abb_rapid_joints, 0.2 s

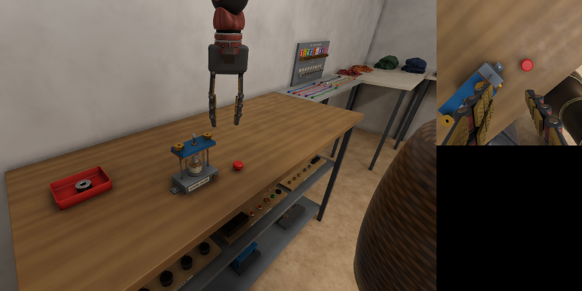R joints -24 15 38 91 1 35 49, 525 222 192, 0 1 -100, -43 -90 -1, 48. Torso joints 376. Camera 52 501 409, 77 -42 -49, -47 -88 1
MoveAbsJ [-23.9,15.0,38.0,91.4,0.6,35.1,49.2], vmax, fine, tool0;
g_MoveTo 48.2;
Set_torso [375.9];

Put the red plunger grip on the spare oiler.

MoveAbsJ [-21.2,16.1,39.9,92.1,0.1,31.3,21.6], vmax, fine, tool0;
